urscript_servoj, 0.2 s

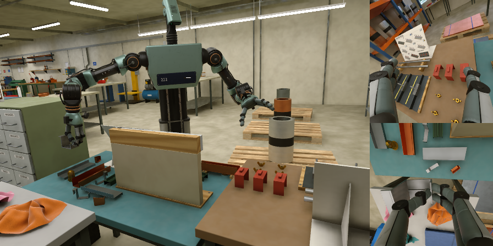R joints -6 73 102 66 -92 -42, 391 -540 295, -6 -12 -99, 59 80 -13, 0, tips 0 -7 145, 12 7 146, -12 7 146. L joints -15 36 130 17 -42 76, 535 286 366, 91 -14 -39, -34 -78 -52, 126, tips 0 75 145, 12 -74 147, -12 -74 147. Torso joints 817. Base. Camera 1562 -236 614, -96 18 -23, 20 98 -6
servoj([-0.1086, 1.2803, 1.7771, 1.1564, -1.6057, -0.7357]) # right
rq_move(255) # right
set_thumb([0.000, -0.007, 0.145]) # right
set_index([0.012, 0.007, 0.146]) # right
set_middle([-0.012, 0.007, 0.146]) # right
servoj([-0.2687, 0.6209, 2.2648, 0.2887, -0.7409, 1.3280]) # left
rq_move(0) # left
set_thumb([0.000, 0.075, 0.145]) # left
set_index([0.012, -0.074, 0.147]) # left
set_middle([-0.012, -0.074, 0.147]) # left
set_torso([0.817])
set_base([0.000, 0.000, 0.0000])

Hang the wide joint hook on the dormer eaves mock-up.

servoj([-0.0427, 1.2558, 1.8024, 1.1468, -1.6695, -1.0545]) # right
set_thumb([0.000, 0.017, 0.131]) # right
set_index([0.012, -0.013, 0.137]) # right
set_middle([-0.012, -0.012, 0.137]) # right
servoj([-0.2696, 0.6227, 2.2648, 0.2886, -0.7396, 1.3299]) # left
set_base([0.000, 0.000, -0.0001])
